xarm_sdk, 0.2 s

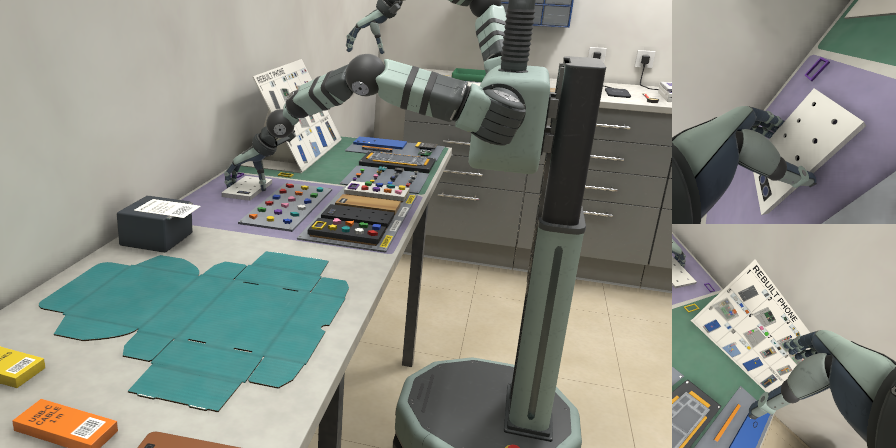R 487 -281 329, 0 0 -100, 100 0 0, 81, tips 13 -10 103, 18 89 104, 3 90 105, -11 90 102. L 688 129 9, -1 -1 -100, -100 0 1, 73, tips 13 3 105, 18 -82 106, 3 -83 106, -11 -82 102. Base. Camera 23 1685 557, 24 -90 -36, -96 -27 4
right.set_servo_cartesian([486.7, -281.3, 329.2, -179.9, -0.1, 90.0])
right.set_gripper_position(850)
right.move_thumb(12.5, -10.3, 103.3)
right.move_index(17.8, 89.0, 104.3)
right.move_middle(3.3, 89.6, 105.3)
right.move_ring(-10.6, 89.9, 102.2)
left.set_servo_cartesian([688.5, 129.5, 8.8, 179.6, -0.9, -89.8])
left.set_gripper_position(771)
left.move_thumb(12.9, 3.5, 104.8)
left.move_index(17.6, -81.8, 105.5)
left.move_middle(3.2, -82.8, 105.8)
left.move_ring(-10.5, -82.2, 101.8)
base.move(0.0, 0.0, 0.0)

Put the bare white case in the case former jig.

right.set_servo_cartesian([486.5, -281.2, 329.4, -179.9, 0.0, 90.0])
left.set_servo_cartesian([685.6, 129.8, 31.8, 179.6, -0.3, -90.8])
left.set_gripper_position(613)
left.move_thumb(12.7, -19.6, 105.9)
left.move_index(17.5, -66.7, 106.5)
left.move_middle(3.2, -78.2, 105.9)
left.move_ring(-10.4, -77.7, 102.1)
base.move(0.0, 0.1, 0.0)
